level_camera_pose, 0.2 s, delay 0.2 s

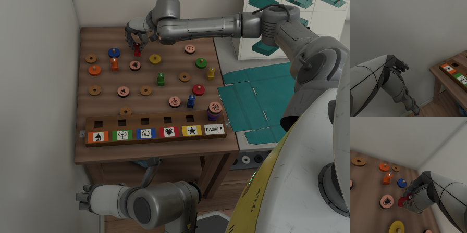R -76 882 825, 0 100 1, -90 0 45, 8, tips 17 39 134, 26 62 135, 7 63 135, -11 44 65. L -106 791 243, -3 94 35, 100 2 4, 104, tips 9 10 133, 25 -112 135, 6 -113 135, -11 -113 131. Base. Camera 1718, 6 86 51, 100 -7 0
R481721456500600501410500545008t500500500i500500500m500500500r500500500 L474698311497594535600502504104t500500500i500500500m500500500r500500500 B500500500

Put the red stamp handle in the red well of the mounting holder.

R490716435500600500408500538000t501518493i498491497m499492496r500502496
